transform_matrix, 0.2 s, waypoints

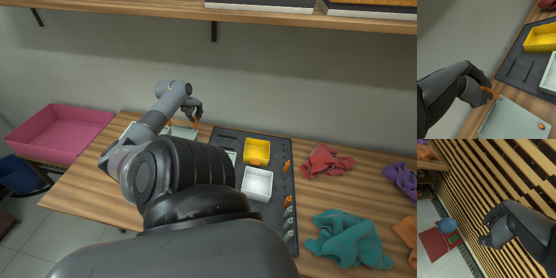R 380 -562 336, 0 3 -100, 100 6 0, 28, tips 17 24 124, 25 69 125, 6 68 125, -13 41 67. L 123 802 156, 3 4 -100, -82 -58 -5, 8, tips 17 -36 123, 25 -61 124, 6 -60 123, -14 -43 57. Base. Head 80 45. Camera 64 80 749, 12 69 -71, 99 -17 0
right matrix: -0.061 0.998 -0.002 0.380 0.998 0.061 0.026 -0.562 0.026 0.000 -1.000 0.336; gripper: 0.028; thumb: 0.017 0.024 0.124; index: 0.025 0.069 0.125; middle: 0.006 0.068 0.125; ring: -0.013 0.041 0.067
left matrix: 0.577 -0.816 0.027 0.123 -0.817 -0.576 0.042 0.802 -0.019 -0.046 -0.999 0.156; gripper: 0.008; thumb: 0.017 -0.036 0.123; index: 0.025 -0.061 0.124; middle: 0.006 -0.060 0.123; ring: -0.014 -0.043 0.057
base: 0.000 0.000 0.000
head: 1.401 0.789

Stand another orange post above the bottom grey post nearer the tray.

right matrix: -0.065 0.998 -0.005 0.380 0.998 0.065 0.023 -0.562 0.023 -0.004 -1.000 0.335; gripper: 0.027; thumb: 0.017 0.024 0.123; ring: -0.013 0.041 0.065
left matrix: 0.577 -0.816 0.025 0.122 -0.816 -0.576 0.042 0.801 -0.020 -0.045 -0.999 0.151; gripper: 0.000; thumb: 0.021 -0.064 0.110; index: 0.024 -0.044 0.117; middle: 0.006 -0.045 0.116; ring: -0.013 -0.042 0.057
head: 1.394 0.789
